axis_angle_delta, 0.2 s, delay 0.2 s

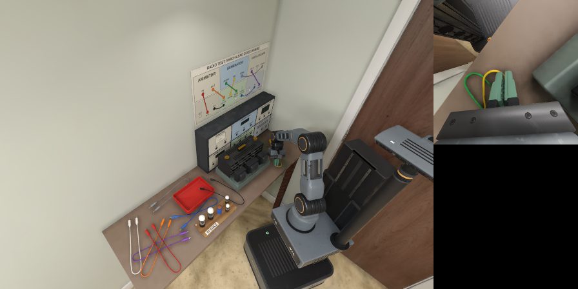R 28 -358 18, 8 34 -94, 98 -22 0, 3. Base. Camera 688 397 1039, -23 -69 -68, -95 31 1

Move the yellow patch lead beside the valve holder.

position: -0.3 0.6 1.4; rotation: -0.46 -0.66 -0.59 4.2; gripper: 0.0
base: 0.0 0.0 0.0
